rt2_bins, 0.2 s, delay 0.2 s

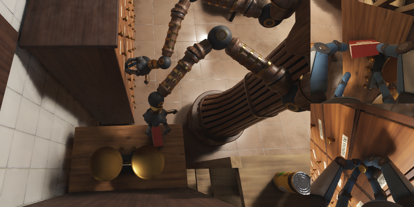R 891 -140 186, 82 -19 -54, 41 -46 78, 18, tips 0 -18 179, 19 0 178, 0 20 178, -18 0 179. L 716 270 167, -4 29 -96, -78 59 21, 111, tips 0 65 179, 66 0 179, 0 -66 179, -66 0 179. Camera 778 520 1313, -5 -33 -94, -100 4 4

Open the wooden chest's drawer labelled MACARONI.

0 104 128 129 128 128 128 252 128 128 128 128 127 128 128 128 128 128 128 128 128 128 127 128 128 128 109 128 128 128 128 128 128 128 128 128 128 128 128
